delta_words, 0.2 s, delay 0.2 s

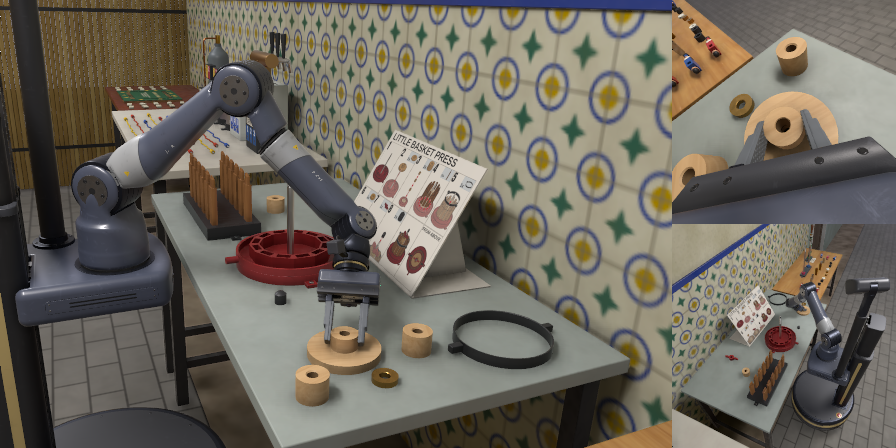R 30 551 976, -7 64 -76, -100 0 10, 47. Base. Camera 587, 1 33 94, 100 -3 0

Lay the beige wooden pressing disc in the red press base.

R left 2 up 41 away 14 ccw 7 close 8 B500500500
